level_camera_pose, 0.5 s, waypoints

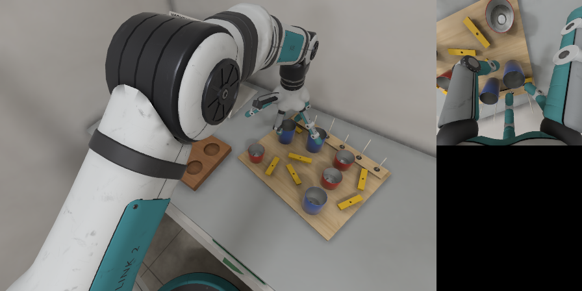R 144 558 490, 0 100 0, 56 0 83, 65, tips 0 -41 146, 113 -36 129, 23 32 146, -23 32 146, -113 -36 129. Base. Camera 672, -10 80 60, 99 12 0
R536639372500600500556500583065t500500500i500500500m500500500r500500500l500500500 B500500500

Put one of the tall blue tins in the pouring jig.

R540642376500600500560500580065t500501500i499500500m501500501r499500501l501500500
